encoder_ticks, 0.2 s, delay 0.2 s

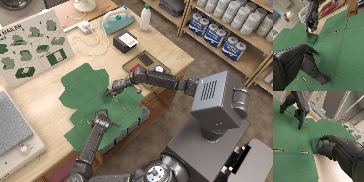R joints 32 31 -40 91 60 -49 -22, 560 -85 886, 15 19 -97, 61 76 24, 0, tips 28 66 80, 25 95 101, 5 34 54, -8 32 50, -18 32 46. L joints 52 41 -78 106 42 -50 28, 489 64 872, 2 -1 -100, -74 67 -2, 55, tips 15 8 102, 13 -82 106, 5 -37 62, -9 -33 56, -18 -32 50. Torso joints 777. Base. Camera 80 405 1945, 32 -46 -83, -74 -66 9
2411,2396,1588,3082,2725,1489,1801,0,28,66,80,25,95,101,5,34,54,-8,32,50,-18,32,46,2642,2510,1161,3255,2525,1478,2370,55,15,8,102,13,-82,106,5,-37,62,-9,-33,56,-18,-32,50,777,0,0,2048

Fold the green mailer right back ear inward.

2387,2503,1651,3146,2897,1480,1690,0,28,66,80,24,92,102,5,34,54,-8,32,49,-18,32,46,2639,2503,1154,3240,2528,1480,2364,52,16,7,102,16,-78,107,5,-37,62,-8,-33,56,-18,-32,51,776,0,0,2048
